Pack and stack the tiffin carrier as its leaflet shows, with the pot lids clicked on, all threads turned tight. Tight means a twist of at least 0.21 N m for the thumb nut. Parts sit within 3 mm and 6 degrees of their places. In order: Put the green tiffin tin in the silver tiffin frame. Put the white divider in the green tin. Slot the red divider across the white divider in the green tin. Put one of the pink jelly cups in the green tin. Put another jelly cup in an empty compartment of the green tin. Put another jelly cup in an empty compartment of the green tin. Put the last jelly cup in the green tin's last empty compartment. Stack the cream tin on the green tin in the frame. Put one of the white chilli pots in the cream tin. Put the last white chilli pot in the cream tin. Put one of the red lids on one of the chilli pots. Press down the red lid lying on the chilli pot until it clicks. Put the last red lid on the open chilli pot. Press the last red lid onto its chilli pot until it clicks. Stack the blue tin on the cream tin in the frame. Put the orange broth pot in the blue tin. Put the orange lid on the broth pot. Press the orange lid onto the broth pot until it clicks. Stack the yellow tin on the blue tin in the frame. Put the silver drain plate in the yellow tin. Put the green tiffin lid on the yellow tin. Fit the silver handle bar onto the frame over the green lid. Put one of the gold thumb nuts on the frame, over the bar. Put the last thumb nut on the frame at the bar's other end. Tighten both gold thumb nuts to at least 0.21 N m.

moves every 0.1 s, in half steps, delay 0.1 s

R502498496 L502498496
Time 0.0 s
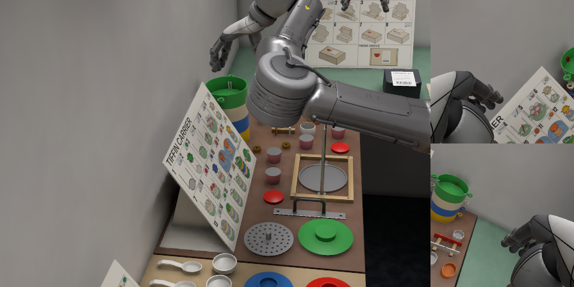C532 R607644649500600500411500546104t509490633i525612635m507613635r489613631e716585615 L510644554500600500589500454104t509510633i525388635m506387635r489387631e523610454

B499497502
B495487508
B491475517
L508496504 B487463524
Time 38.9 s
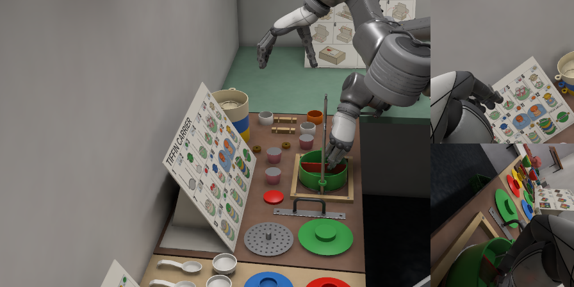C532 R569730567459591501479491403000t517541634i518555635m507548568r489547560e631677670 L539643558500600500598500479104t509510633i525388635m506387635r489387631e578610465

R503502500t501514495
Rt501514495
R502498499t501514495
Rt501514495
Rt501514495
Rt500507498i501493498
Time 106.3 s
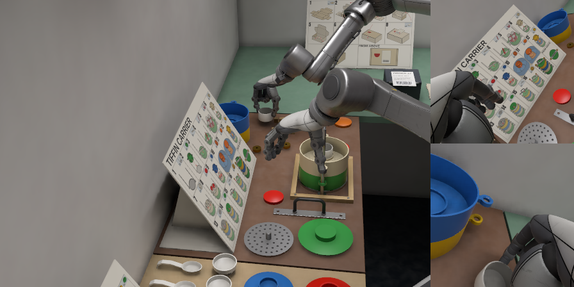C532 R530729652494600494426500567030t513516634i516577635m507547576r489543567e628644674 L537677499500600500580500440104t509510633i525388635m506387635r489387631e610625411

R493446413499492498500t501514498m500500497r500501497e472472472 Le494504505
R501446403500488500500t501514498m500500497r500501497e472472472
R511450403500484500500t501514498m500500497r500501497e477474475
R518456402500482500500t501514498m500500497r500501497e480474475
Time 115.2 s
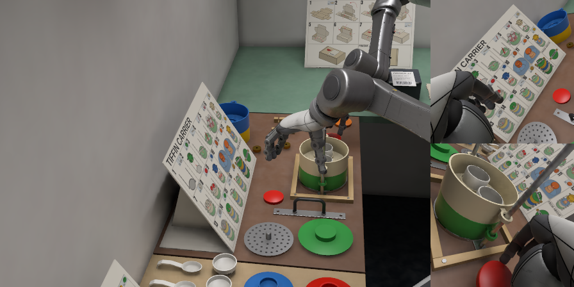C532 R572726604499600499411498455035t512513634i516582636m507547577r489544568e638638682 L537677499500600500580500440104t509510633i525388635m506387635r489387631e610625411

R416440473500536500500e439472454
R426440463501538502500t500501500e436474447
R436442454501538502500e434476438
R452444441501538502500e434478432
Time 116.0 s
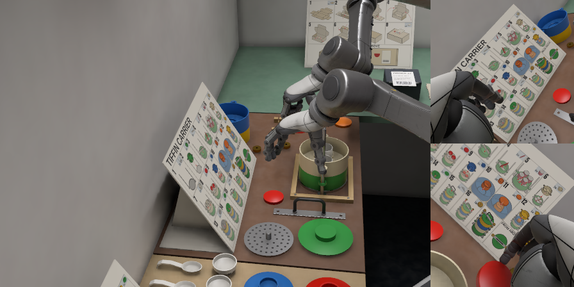C532 R549705584499600499400499505035t512513634i516582636m507547577r489544569e615628660 L537677499500600500580500440104t509510633i525388635m506387635r489387631e610625411

R553504407501534502500i500499500m500500501
R556524423500528500500e453522412
R547536441500522500500
R532540466502514499500t501502500
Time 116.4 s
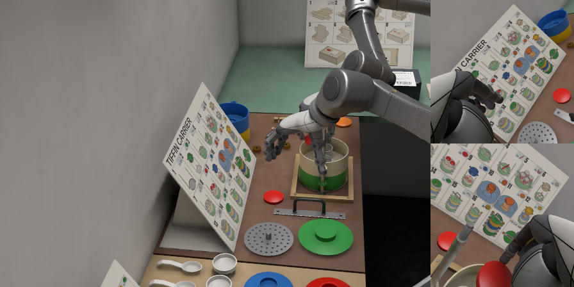C532 R559706563498600500405498531035t512513634i516582636m507547578r489544569e602632638 L537677499500600500580500440104t509510633i525388635m506387635r489387631e610624411

R515536487502508499500
R506520498
R503506500
hold
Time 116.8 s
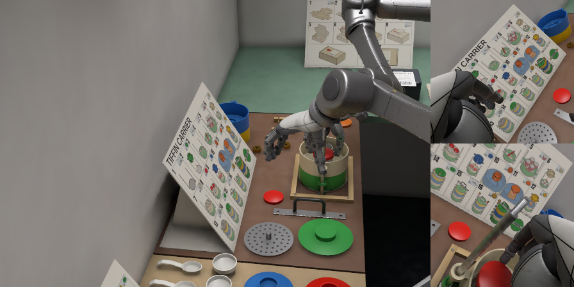C532 R562713560499600500407499536035t512513634i516582636m507547578r489544569e600636635 L537677499500600500580500440104t509510633i525388635m506387635r489387631e610624411

hold
R504506502
R505514503
R504514502
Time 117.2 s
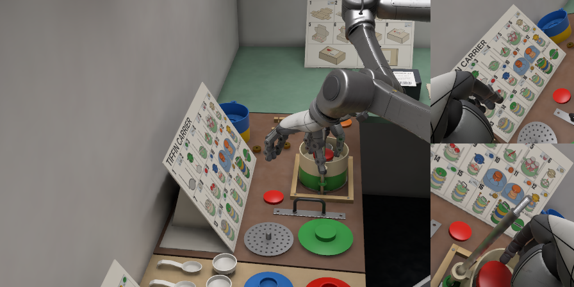C532 R562714560499600501407499536035t512513634i516582636m507547578r489544569e600637635 L537677499500600500580500440104t509510633i525388635m506387635r489387631e610624411

R501512502
R501510502t501502500
R504508502
Rt501502500
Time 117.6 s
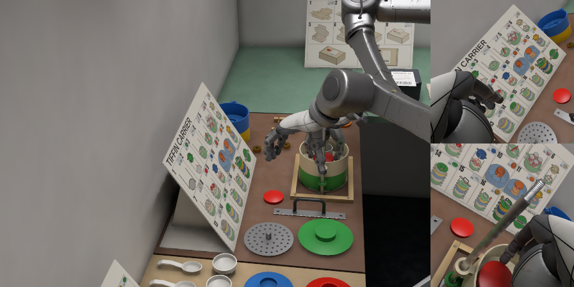C532 R562717560499600500407499536035t512513634i516582636m507547578r489544569e600639635 L537677499500600500580500440104t509510633i525388635m506387635r489387631e610624411

Rt501502500
R501498502
hold
Rt501501500
Ri500499500
R503500503t500499500i500501500
hold
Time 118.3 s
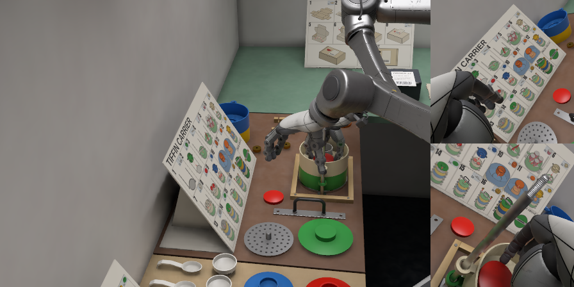C532 R562717560499600500407499536035t512513634i516582636m507547578r489544569e600639635 L537677499500600500580500440104t509510633i525388635m506387635r489387631e610624411

R503496500t500499500i500501500
R506484501t500498500i500502500
R506474501t499496500i500505500e500478500
R506480501t500498500i500506500m500500501r500500501 Le494510502
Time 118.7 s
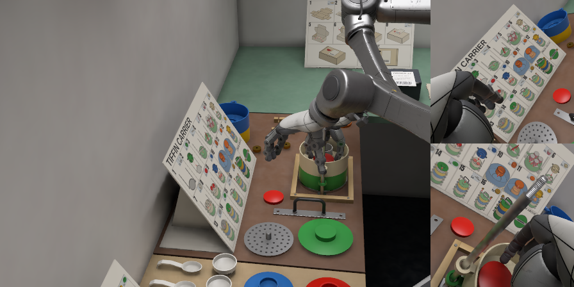C532 R563715560499600500407499536038t512511634i516584636m507547578r489544569e600637635 L537677499500600500580500440104t509510633i525388635m506387635r489387631e610624411

Rm500500502r500500502
Rt500502500
Rt500502500
R501498502i500499500
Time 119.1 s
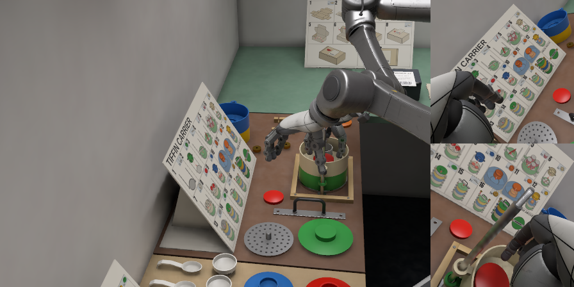C532 R563714560499600500407498536041t512510634i516589636m507547580r489544571e600636635 L537677499500600500580500440104t509510633i525388635m506387635r489387631e610625411

R501496502t501504500i500495500
R503494500t501507501i500492500
Rt502510501i500489500
Rt501509500i500489500
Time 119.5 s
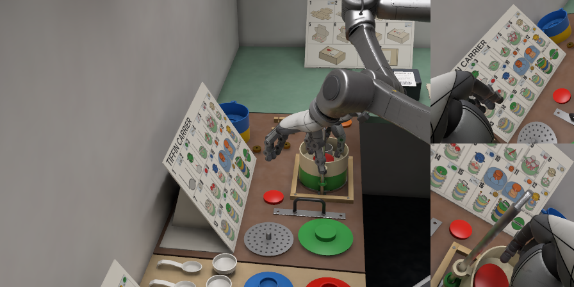C532 R563713560499600500407499536031t513517634i516582636m507547580r489544571e600636635 L537677499500600500580500440104t509510633i525388635m506387635r489387631e610625411

R503500503t501507500i500489500
Rt501507500i500489500
R501502502t501508500i500493500
Rt502510500i500495500
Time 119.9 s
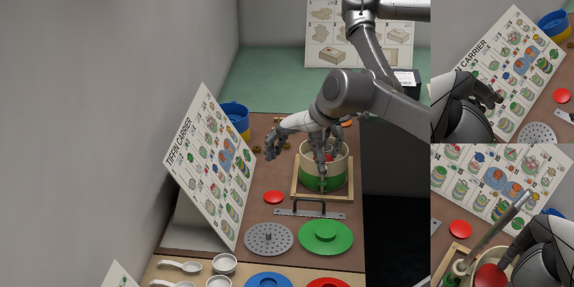C532 R563714560499600500407499536015t515527635i516569636m507547580r489544571e600636635 L537677499500600500580500440104t509510633i525388635m506387635r489387631e610625411

R503500500t500505499i501493498
R504500502t501515495i503483494m500500498r500500498
Rt500501500i500501500m500500501r500500501
R501500502t499500500i500502501m500500501r500500501
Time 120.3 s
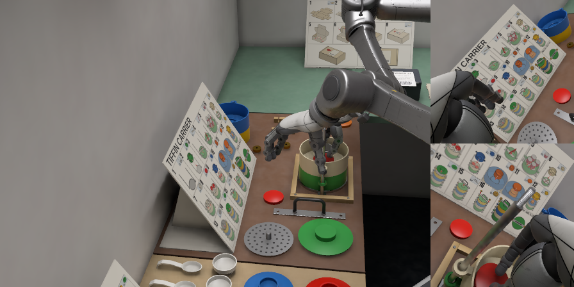C532 R563714560499600500407498536000t517539632i518557632m507547579r489544570e600637635 L537677499500600500580500440104t509510633i525388635m506387635r489387631e610625411

R501502502t499505499i500497499m500500499r500500499
R503504500t500498501i499504501m499500500r500499500
R504504502t500498501
R503506503m500500501r500500501
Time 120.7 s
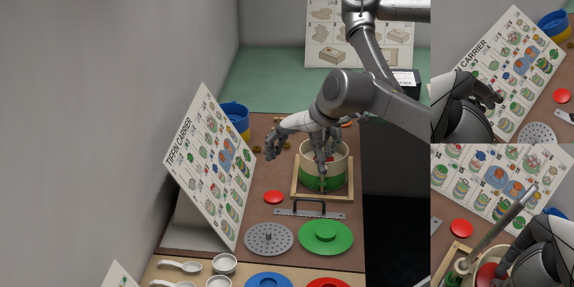C532 R563715560499600500407499536000t517538633i517561634m506547579r489543570e600637635 L537677499500600500580500440104t509510633i525388635m506387635r489387631e610625411

R501508502
R501510502
R503512503i500503501
R503514503i499504501
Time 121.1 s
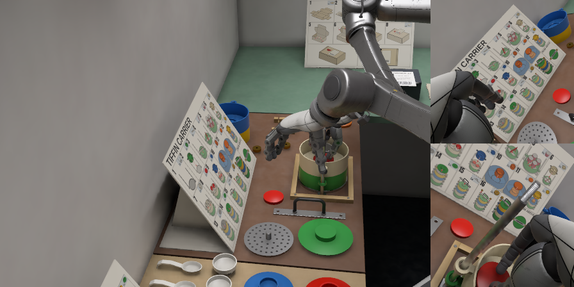C532 R563715560498600500407498536004t516536634i517564635m507547580r489544571e600638635 L537677499500600500580500440104t509510633i525388635m506387635r489387631e610625411

hold
Rt499497501i499505501
R503510503
R503506503t499497502
